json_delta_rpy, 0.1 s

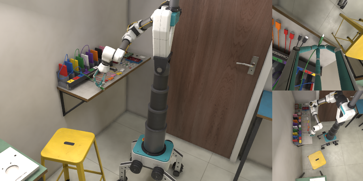R 463 3 861, 32 -4 -95, 15 99 1, 2, tips 0 -7 201, 6 6 201, -5 5 200. Base. Camera -278 1327 1737, 27 -81 -52, -94 -34 4

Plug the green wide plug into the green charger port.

{"arm": {"position": {"x": -10.7, "y": -2.4, "z": -13.8}, "rotation": {"roll": -1.2, "pitch": -5.9, "yaw": -0.7}, "grip": 0.00}}
